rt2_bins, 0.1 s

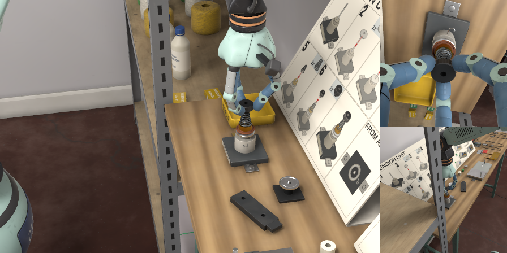R 457 -43 109, 1 0 -100, -96 29 -1, 22, tips 0 -19 146, 16 9 146, -17 9 146. Camera 222 -965 703, 12 82 -56, 99 -16 -3

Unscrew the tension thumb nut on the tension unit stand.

0 128 128 128 128 128 124 241 128 125 129 131 130 129 125 130 129
